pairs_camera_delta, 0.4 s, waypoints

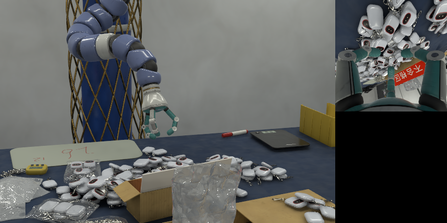R -24 84 1478, 20 97 -15, 69 -24 -68, 49, tips 0 -34 137, 28 16 134, -28 16 134. Camera 1323, 1 -97 -25

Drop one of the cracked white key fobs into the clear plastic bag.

position x=+62 y=+29 z=+101 rotation rx=+8.9 ry=-13.5 rz=-1.4 grip=+2 thumb thumb_x=+0 thumb_y=+0 thumb_z=-2 index index_x=+1 index_y=+1 index_z=+1 middle middle_x=-1 middle_y=+1 middle_z=+1
